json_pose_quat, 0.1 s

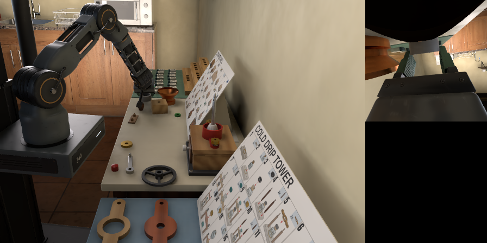R 253 579 52, -10 76 -64, -99 -14 -1, 55. Base. Camera 574 -840 547, -9 91 -41, 99 11 3
{"arm": {"position": [0.253, 0.579, 0.052], "rotation": [0.281, -0.684, 0.593, 0.318], "gripper": 0.055}, "base": [0.000, 0.000, 0.000]}

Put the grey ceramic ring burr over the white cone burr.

{"arm": {"position": [0.269, 0.554, 0.086], "rotation": [0.285, -0.674, 0.606, 0.313], "gripper": 0.045}}
